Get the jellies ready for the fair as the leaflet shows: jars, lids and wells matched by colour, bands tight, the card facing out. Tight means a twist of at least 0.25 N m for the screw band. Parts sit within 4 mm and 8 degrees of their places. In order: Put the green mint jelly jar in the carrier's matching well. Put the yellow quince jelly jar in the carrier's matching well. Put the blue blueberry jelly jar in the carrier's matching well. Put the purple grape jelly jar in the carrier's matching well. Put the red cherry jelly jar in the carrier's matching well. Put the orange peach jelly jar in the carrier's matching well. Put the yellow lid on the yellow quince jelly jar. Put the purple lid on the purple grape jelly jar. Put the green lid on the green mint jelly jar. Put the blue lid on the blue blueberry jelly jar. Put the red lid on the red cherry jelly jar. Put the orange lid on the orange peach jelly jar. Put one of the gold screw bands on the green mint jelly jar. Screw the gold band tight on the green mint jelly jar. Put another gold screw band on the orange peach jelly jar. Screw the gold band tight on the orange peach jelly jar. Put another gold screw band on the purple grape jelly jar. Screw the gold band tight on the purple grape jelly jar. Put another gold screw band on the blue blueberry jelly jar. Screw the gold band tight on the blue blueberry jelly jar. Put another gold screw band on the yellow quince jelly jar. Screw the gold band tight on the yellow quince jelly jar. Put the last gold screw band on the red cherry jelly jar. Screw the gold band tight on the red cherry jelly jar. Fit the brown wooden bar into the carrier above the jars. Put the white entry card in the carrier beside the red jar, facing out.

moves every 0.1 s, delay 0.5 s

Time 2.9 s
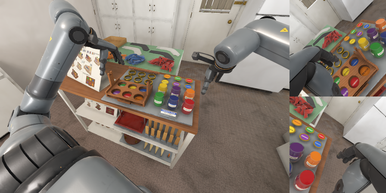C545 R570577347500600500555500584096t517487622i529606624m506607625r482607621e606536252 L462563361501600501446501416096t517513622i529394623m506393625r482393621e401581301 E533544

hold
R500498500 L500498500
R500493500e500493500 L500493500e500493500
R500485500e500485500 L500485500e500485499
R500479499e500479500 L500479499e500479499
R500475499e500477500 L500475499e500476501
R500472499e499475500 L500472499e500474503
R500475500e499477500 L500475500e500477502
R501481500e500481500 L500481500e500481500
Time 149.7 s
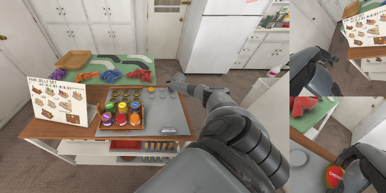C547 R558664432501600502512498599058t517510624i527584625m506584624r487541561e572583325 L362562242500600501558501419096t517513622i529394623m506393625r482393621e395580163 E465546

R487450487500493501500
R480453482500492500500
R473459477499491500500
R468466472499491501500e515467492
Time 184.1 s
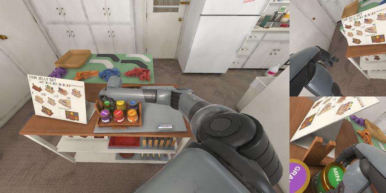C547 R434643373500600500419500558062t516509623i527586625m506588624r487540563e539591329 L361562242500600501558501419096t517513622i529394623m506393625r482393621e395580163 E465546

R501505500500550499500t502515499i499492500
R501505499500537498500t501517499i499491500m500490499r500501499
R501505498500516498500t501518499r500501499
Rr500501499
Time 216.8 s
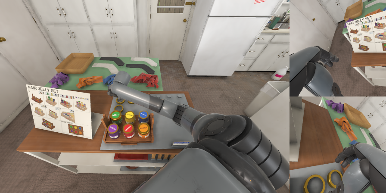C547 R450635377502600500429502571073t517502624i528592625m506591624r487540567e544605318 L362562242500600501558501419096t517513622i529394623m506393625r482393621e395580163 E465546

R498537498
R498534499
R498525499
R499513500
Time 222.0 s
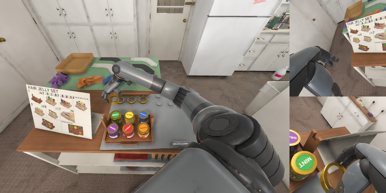C547 R450626365500600502412501453063t517507624i527586625m506586625r486543556e544589330 L362562241500600501558501419096t517513622i529394623m506393625r482393621e395580163 E465546

R503504456499453500500t501520498e484469511
R504509457499453499500e480467509
R504513464499459499500e478471506
R503516477499468499500e480481502 L500500500
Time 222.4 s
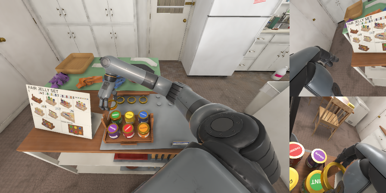C547 R451620347499600501463501407063t517507624i527586625m506586625r486543556e536584332 L362562241500600501558501419096t517513622i529394623m506393625r482393621e395580163 E465546

R502513488499480500500t501519499i500491500m500490499e487494499
R501507496500492500500
R501502500500498500500
hold
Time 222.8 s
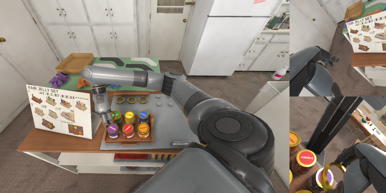C547 R453623328499600501531501405063t516507624i527585625m506586624r486543556e529574335 L362562241500600501558501419096t517513622i529394623m506393625r482393621e395580163 E465546

Rt502520498
hold
R500501499
R501506500500500501500
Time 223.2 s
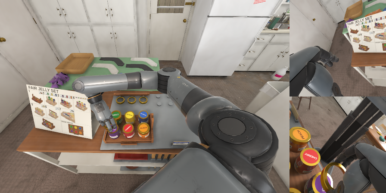C547 R454628324500600500554501416063t516507624i527586625m506586625r486543556e523569336 L362562242500600501558501419096t517513622i529394623m506393625r482393621e395580163 E465546

R502511500500500503500
R503518500500501505500t502518499
R503522501500501506500
R503520500500500505500t501517499i500492499m500491498
R502515500500500504500
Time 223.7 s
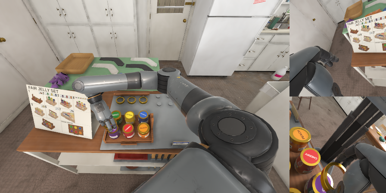C547 R453628323500600500554500416063t516507623i527586625m506586625r486543556e523569336 L362562242500600501558501419096t517513622i529394623m506393625r482393621e395580163 E465546

R501510500m500491499
R500507500500500501500
R499504500t501515499i500493500m500492499
R498502500
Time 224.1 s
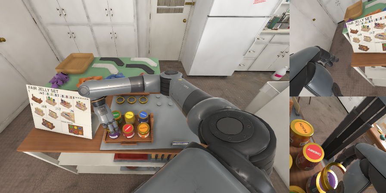C547 R454635324493600500553503415063t517507623i527586625m506586625r486543556e527573335 L362562242500600501558501419096t517513622i529394623m506393625r482393621e395580163 E465546

R498503500500500499500t501514500m500492499
R499504500500500498500t501513500i500494500
R499505500500500496500m500493499
R499506500500500494500t501514500
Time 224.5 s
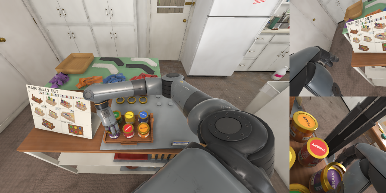C547 R454641324490599500553505415063t517507623i527586624m506586624r486543556e528575335 L362562242500600501558501419096t517513622i529394623m506393625r482393621e395580163 E465546

R499506500500500494500t501515499i500493500m500492499
R499505500500500495500
hold
hold
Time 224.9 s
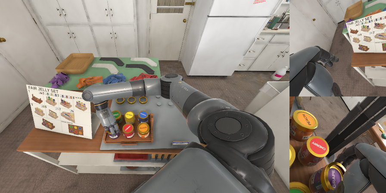C547 R454641324491600500553505415063t517507623i527586624m506586625r486543556e527576335 L362562242500600501558501419096t517513622i529394623m506393625r482393621e395580163 E465546

R500504500499500499500t501513500i500494500
Rm500493499
Rt501512500
Ri500495500
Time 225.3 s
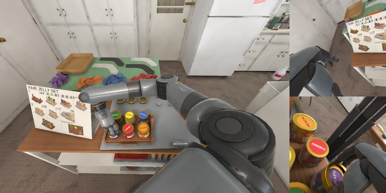C547 R454642324498600501553502415063t517507623i527586624m506587624r486543556e522576334 L362562242500600501558501419096t517513622i529394623m506393625r482393621e395580163 E465546

R501502501t500511500
R500500501
R499500502
R499500503t500512500
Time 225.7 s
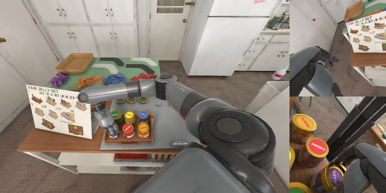C547 R453642324499600501553501415063t517507623i527586624m506587624r486543556e522576333 L362562242500600501558501419096t517513622i529394623m506393625r482393621e395580163 E465546

R500502502
R501503501
R501503500t501514500i500494500
Ri500494500m500492499
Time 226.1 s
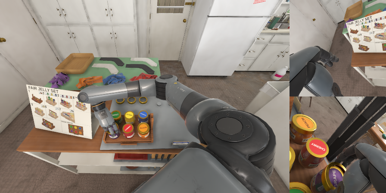C547 R453642324500600501553501415063t517507623i527586624m506587624r486543556e522576333 L362562242500600501558501419096t517513622i529394623m506393625r482393621e395580163 E465546

R500500499t501515499i500494500
R500500499t501516499i500493500
Rt501517499i500493500m500491499
Rt501516499i500493500
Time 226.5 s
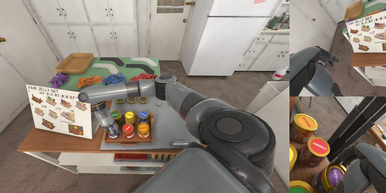C547 R454643325500600500553500415063t516507623i527586624m506587624r486543556e522576333 L362562242500600501558501419096t517513622i529394623m506393625r482393621e395580163 E465546

Rt501512500i500495500m500493499
Rt500504500i500498500m500498500
Rt500499500i500501500m500501500
Rt500499500i500502500
Rt500499500i500502500m500502500
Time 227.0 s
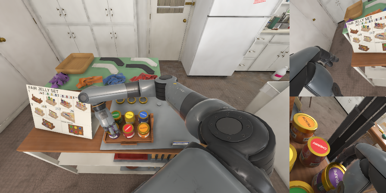C547 R454643324500600500553500415064t516506624i527586624m506587624r486543556e522576333 L362562242500600501558501419096t517513622i529394623m506393625r482393621e395580163 E465546

Rt500498500i500502500m500502500
Rt500498500i500503500m500503500
Ri500502500
Rm500501500r500499505
R499500498
Rt501500500r500499505
R500500498r500499505
